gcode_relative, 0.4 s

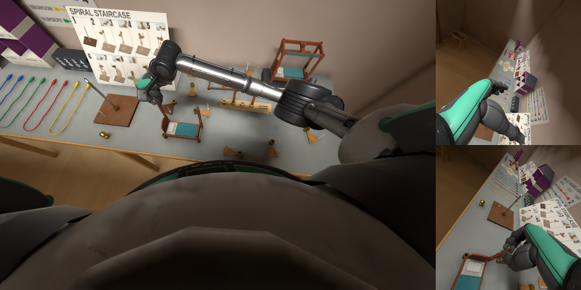R 432 164 164, 1 2 -100, 51 86 2, 4, tips 16 39 123, 21 58 124, 4 58 124, -10 40 66, -21 39 60. L 410 406 686, 89 0 -45, 13 -95 27, 96, tips 15 12 123, 21 -106 124, 4 -106 125, -13 -107 122, -28 -104 102. Base. Head -8 68. Camera 59 -8 603, 37 -5 -93, -14 -99 0

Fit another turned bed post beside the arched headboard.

T1 G91 G1 X0.0 Y-0.5 Z-2.9 A0.0 B0.0 C0.0 S0.0
